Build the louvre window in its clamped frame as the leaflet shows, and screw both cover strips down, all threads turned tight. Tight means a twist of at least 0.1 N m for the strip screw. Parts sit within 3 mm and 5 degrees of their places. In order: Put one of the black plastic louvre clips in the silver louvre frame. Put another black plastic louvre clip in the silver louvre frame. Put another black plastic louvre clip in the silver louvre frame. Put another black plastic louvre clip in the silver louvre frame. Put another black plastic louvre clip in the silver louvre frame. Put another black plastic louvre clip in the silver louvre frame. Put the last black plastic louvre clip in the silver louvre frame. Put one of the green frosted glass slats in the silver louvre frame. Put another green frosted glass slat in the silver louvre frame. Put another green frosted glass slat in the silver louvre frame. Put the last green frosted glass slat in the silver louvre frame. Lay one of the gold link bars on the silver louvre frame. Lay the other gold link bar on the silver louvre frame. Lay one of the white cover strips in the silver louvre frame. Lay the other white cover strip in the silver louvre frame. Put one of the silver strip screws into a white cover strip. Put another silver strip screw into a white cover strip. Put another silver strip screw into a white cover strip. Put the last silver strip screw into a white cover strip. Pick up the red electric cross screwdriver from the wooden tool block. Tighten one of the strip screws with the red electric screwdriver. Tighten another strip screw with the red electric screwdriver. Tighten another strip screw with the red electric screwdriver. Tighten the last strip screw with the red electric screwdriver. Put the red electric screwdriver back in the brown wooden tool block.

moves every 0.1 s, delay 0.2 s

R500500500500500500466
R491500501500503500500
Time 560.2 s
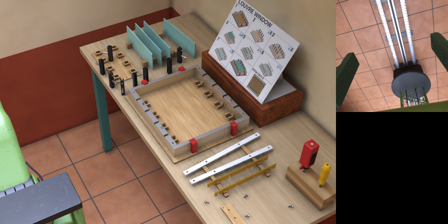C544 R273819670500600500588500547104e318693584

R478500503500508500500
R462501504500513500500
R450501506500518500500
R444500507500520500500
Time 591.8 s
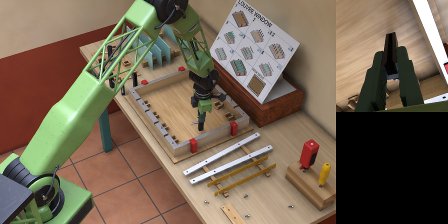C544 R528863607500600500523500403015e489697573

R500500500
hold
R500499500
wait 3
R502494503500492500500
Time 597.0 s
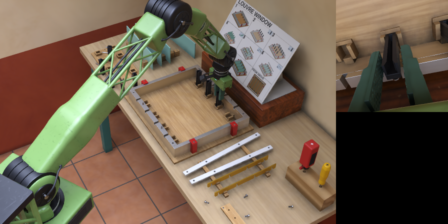C544 R550869649500600500452500588030e494722591

R500484500
R497469501500502500510
R482465507500509500500
R464471514500517500500
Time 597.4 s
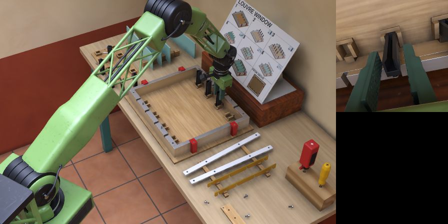C544 R550864649500600500452500588030e492718590

R448484520500525500500
R440494523500530500500
R437500525500531501500
R437500525500531501500
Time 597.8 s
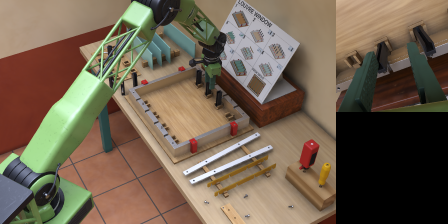C544 R533854656501600500480500598040e478708594

R436500524500532501500
R436501525500532500500
R436500525500531500500
R436499524500531501500
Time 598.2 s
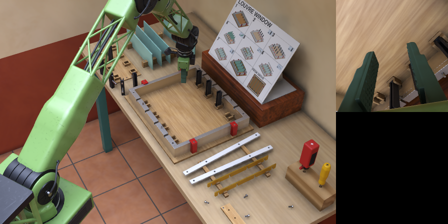C544 R505854667500600500528500596040e461704603

R437499524500532501500
R437500524500532500500
R438502524500531500500
R442505522500528501500
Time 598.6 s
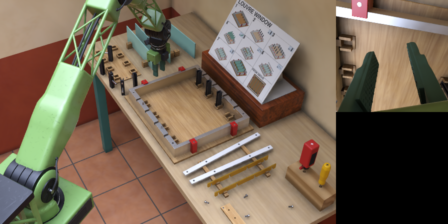C544 R480854677500600500565500576040e448702609

R460513515500519501500
R480520508500510500500
R494515503
hold
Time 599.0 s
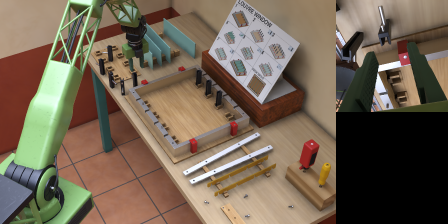C544 R456858686500600500590500543040e432705618

hold
hold
hold
R500500500500501500500
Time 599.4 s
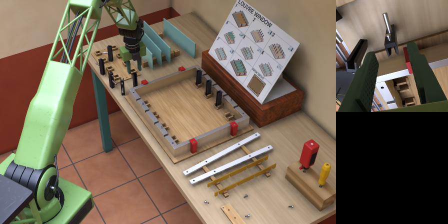C544 R455860687500600500591500542040e432706618

R500506500500501500494
R499518500
R499525501500499501500
R500525501
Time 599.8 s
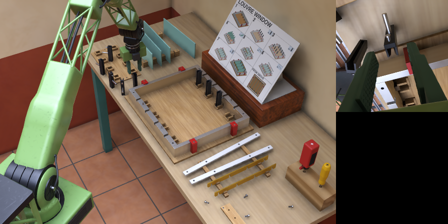C544 R455862687500600500591500541035e432709620

R500518500500500500466
R500509500
hold
hold
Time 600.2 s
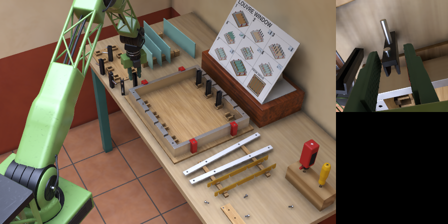C544 R455871687500600500591500542021e433714623

hold
hold
R500494500
R500484500
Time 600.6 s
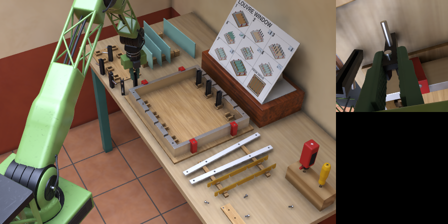C544 R455871687500600500591500542015e433714623

R500482499
R500490499
hold
hold
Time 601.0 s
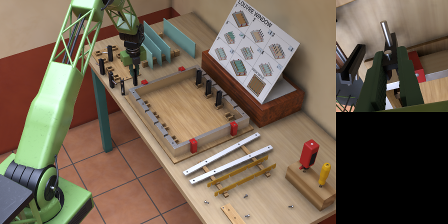C544 R455866687500600500591500542015e433710621

hold
R500484501
R502467499500501500500
R513457492500505500500
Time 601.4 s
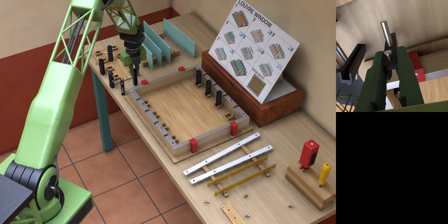C544 R455864687500600500591500542015e432709620

R528461485500511500500
R544476477500518500500
R556491471500523500500
R561500470500524500500
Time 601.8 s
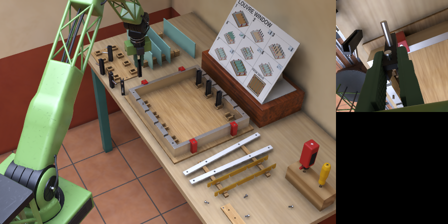C544 R466848680500600500596500526015e438698610

R561501469500524500500
R560500468500525500500
R561501468500525500500
R561500468499524499500
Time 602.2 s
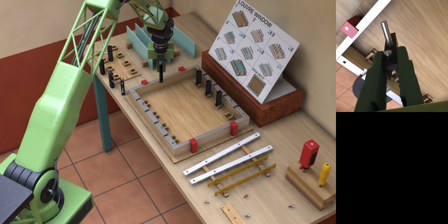C544 R493848667500600501599501489015e455697601

R560499468499524499500
R560500469500525500500
R560500469500525500500
R560500468500524499500
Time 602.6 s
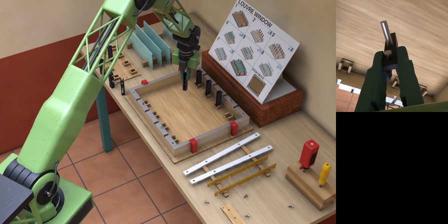C544 R519848652500600500588500453015e472699591

R560500469500524499500
R560502469500524500500
R557505471500523500500
R544514477500518499500
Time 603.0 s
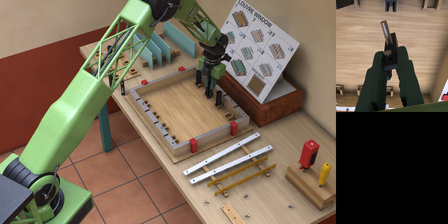C544 R546848638500600500565500424015e488703581

R529522485500512499500
R515528492500506499500
R507526496500502500500
R502515499500501500500
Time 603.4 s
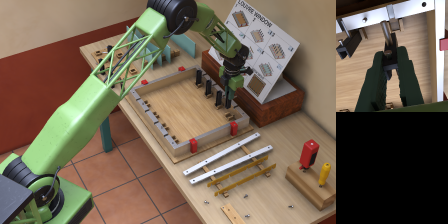C544 R560857631500600500548500412015e498711578

R500505501
hold
hold
R501508500
